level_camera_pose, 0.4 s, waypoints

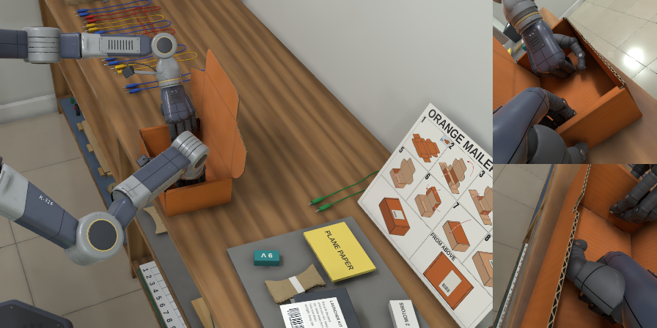R -108 1140 1175, 3 99 -16, -12 16 98, 0, tips 55 91 68, 21 42 63, 3 40 64, -10 38 58, -20 38 54. L -147 1089 1355, 1 100 -1, -36 1 93, 18, tips 16 -36 123, 21 -68 125, 4 -69 125, -13 -68 121, -27 -66 109. Base. Camera 1925, 3 65 76, 100 -4 0
R473785544503599484488516598000t500500500i500500500m500500500r500500500l500500500 L463772589501600499464501593018t500500500i500500500m500500500r500500500l500500500 B500500500

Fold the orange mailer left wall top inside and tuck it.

R473787543502598482487518598000t500500501i500499500m504501499l501500500 L463771590500600500464500593000t503469484i499521492m500511497r500504499
